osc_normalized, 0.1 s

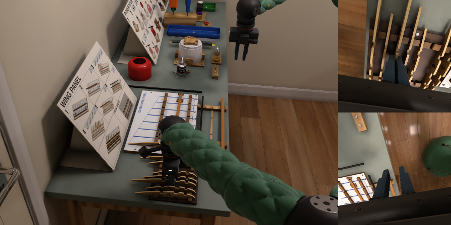R 658 -258 168, 0 1 -100, -98 -21 0, 21. L 753 350 20, 0 0 -100, 20 -98 0, 3. Camera 535 1076 878, 24 -75 -61, -95 -32 2

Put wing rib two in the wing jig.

[-0.003, 0.001, 0.003, 0.000, 0.000, 0.000, 0.62, 0.027, -0.059, 0.094, 0.000, 0.000, 0.000, 1.00]
